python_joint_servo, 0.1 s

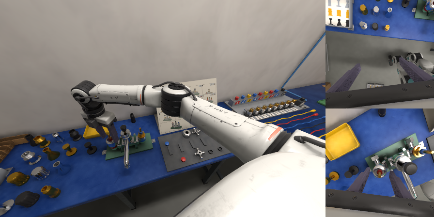R joints 83 -2 -84 53 -99 90 -76, 547 25 118, 0 0 -100, -76 -65 0, 64. L joints 111 80 -81 121 -70 113 -134, 320 360 311, 0 0 -100, 0 -100 0, 128. Torso joints 370. Base. Head -30 40. Camera 144 -42 568, 66 -38 -64, -50 -87 0
right.servo_j([1.447, -0.041, -1.475, 0.923, -1.734, 1.574, -1.323])
right.gripper.move(0.064)
left.servo_j([1.945, 1.396, -1.407, 2.120, -1.216, 1.980, -2.335])
left.gripper.move(0.128)
torso.move(0.370)
base.move(0.000, 0.000, 0.000)
head.move(-0.521, 0.699)

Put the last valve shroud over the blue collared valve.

right.servo_j([1.516, -0.035, -1.443, 0.938, -1.696, 1.641, -1.316])
head.move(-0.519, 0.699)
